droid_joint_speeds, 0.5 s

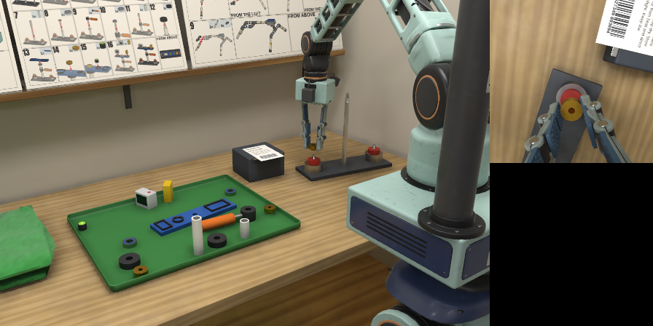R joints 22 49 7 82 -7 50 -127, 585 -167 105, 0 1 -100, 91 41 0, 28. Torso joints 437. Base. Camera -451 705 568, 79 -49 -36, -53 -85 -2

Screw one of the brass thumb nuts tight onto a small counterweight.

[0.01, 0.08, 0.00, -0.01, -0.01, -0.07, 0.00, 0.87, 0.000, 0.000, 0.000, 0.000]
